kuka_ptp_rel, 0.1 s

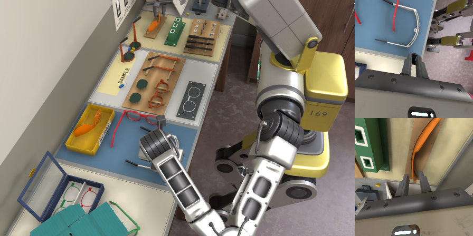R joints 76 49 -64 35 -116 85 -125, 538 -568 44, 6 -16 -98, 95 33 0, 26. L joints 33 65 -19 124 -81 101 -47, 337 247 121, -3 -38 -93, -100 9 0, 12. Torso joints 341. Base. Camera 202 827 1040, 11 -63 -77, -98 -18 1

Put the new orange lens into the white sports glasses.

R: PTP_REL {A1 -0.05, A2 0.07, A3 0.01, A4 0.17, A5 0.02, A6 0.01, A7 0.09}
L: GRIP(0.4)
